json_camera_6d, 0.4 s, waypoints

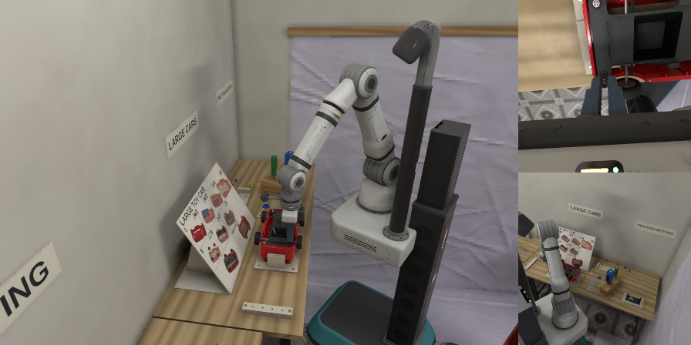R 105 217 1217, 2 89 45, 18 -45 88, 8. Camera 867, -2 -89 -45
{"arm": {"position": [0.105, 0.217, 1.217], "rotation": [-0.984, -0.061, 0.166, 0.176, -0.447, 0.877], "gripper": 0.008}}

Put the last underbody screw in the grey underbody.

{"arm": {"position": [0.104, 0.228, 1.221], "rotation": [-0.984, -0.061, 0.166, 0.176, -0.447, 0.877], "gripper": 0.006}}
